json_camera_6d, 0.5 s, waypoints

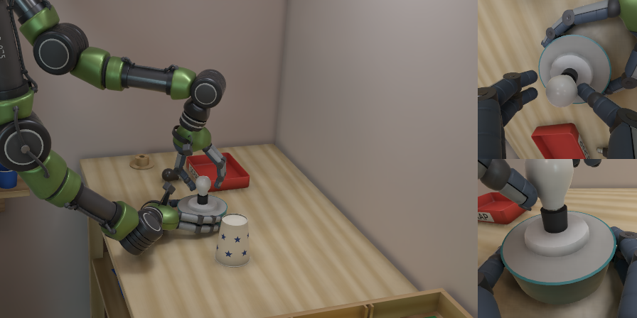R -99 130 1708, 71 -2 70, 67 34 -67, 112, tips 0 -64 145, 12 66 147, -12 65 147. L -81 55 1681, 25 91 35, -96 17 24, 47, tips 0 32 146, 12 -32 147, -12 -31 147. Base. Camera 835, 6 -91 -40
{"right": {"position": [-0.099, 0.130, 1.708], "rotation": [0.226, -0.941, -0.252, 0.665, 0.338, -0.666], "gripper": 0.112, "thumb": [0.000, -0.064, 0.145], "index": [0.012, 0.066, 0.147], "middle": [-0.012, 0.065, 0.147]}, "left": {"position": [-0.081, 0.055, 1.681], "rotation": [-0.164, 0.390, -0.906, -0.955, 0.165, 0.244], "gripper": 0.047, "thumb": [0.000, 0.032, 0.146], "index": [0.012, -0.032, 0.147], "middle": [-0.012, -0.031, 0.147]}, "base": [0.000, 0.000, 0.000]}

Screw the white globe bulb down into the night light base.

{"right": {"position": [-0.099, 0.131, 1.708], "rotation": [0.228, -0.941, -0.251, 0.665, 0.339, -0.665], "gripper": 0.097, "thumb": [0.000, -0.027, 0.145], "index": [0.012, 0.036, 0.149], "middle": [-0.012, 0.038, 0.149]}, "left": {"position": [-0.082, 0.055, 1.681], "rotation": [0.878, 0.241, -0.415, -0.472, 0.589, -0.656], "gripper": 0.047, "thumb": [0.000, 0.032, 0.146], "index": [0.012, -0.032, 0.147], "middle": [-0.012, -0.031, 0.147]}, "base": [0.000, 0.000, 0.000]}
